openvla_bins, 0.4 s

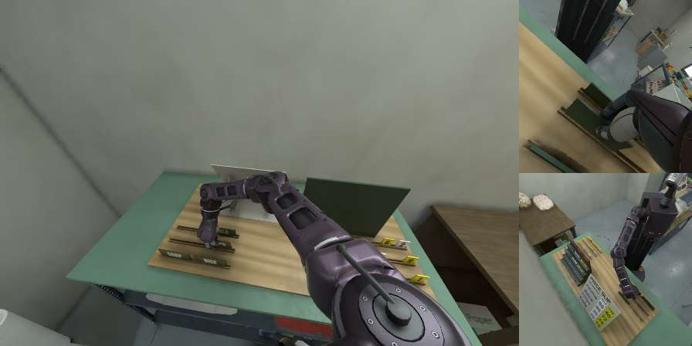R -168 260 656, 2 71 70, -18 70 -70, 0, tips 13 33 104, 20 46 106, 5 46 106, -8 34 54, -18 33 48. Base. Camera 683, 0 -78 -63

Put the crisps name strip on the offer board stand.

127 103 101 146 132 126 0 128 128 128 128 126 128 128 126 127 128 128 126 129 128 127 128 128 128
